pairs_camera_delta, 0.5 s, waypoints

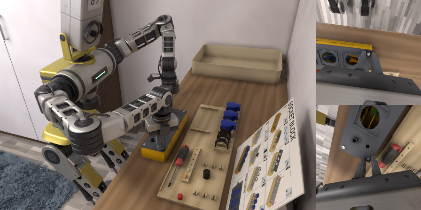R 17 152 980, 4 86 51, 94 -20 26, 16. L 52 4 1225, 3 86 51, 47 -47 75, 16. Base. Camera 707, -4 -86 -51

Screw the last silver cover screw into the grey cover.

R: position x=-1 y=+0 z=+0 rotation rx=-2.3 ry=-52.6 rz=-31.6 | L: position x=+0 y=+0 z=+0 rotation rx=-2.3 ry=-54.3 rz=-32.5 | base forward=+0 left=+0 turn_left=+0.0
